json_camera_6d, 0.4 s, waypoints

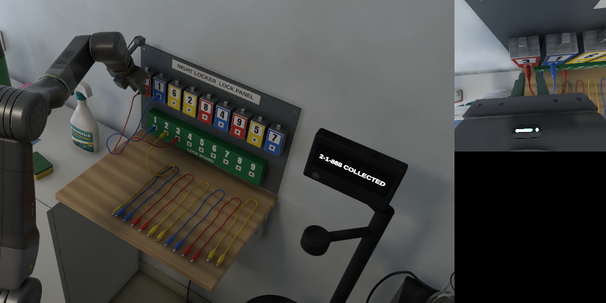R -273 -193 1375, 17 37 91, 86 41 -32, 21. Base. Camera 1858, 12 -75 -65
{"arm": {"position": [-0.273, -0.193, 1.375], "rotation": [0.488, -0.837, 0.248, 0.857, 0.405, -0.319], "gripper": 0.021}, "base": [0.000, 0.000, 0.000]}

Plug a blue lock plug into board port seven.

{"arm": {"position": [-0.260, -0.147, 1.287], "rotation": [0.507, -0.788, 0.348, 0.852, 0.397, -0.342], "gripper": 0.022}, "base": [0.000, 0.000, 0.000]}
